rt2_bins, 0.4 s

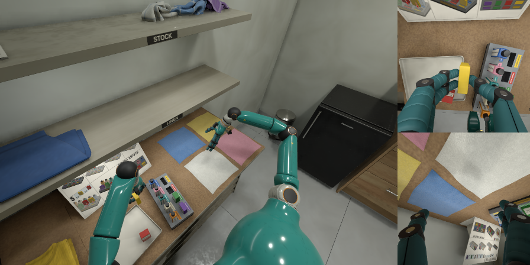R 600 -252 158, 33 41 -85, -79 62 0, 126, tips 0 -75 146, 12 74 147, -12 74 147. L 560 256 170, 15 1 -99, 6 -100 0, 14, tips 0 15 145, 12 -15 147, -12 -16 146. Base. Camera 114 325 949, 50 -51 -70, -68 -74 5

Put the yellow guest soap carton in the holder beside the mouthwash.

0 128 128 128 128 128 128 0 128 128 128 128 128 128 128 128 128 145 67 128 129 129 119 255 128 128 128 128 128 128 128 128 128 128 128 128
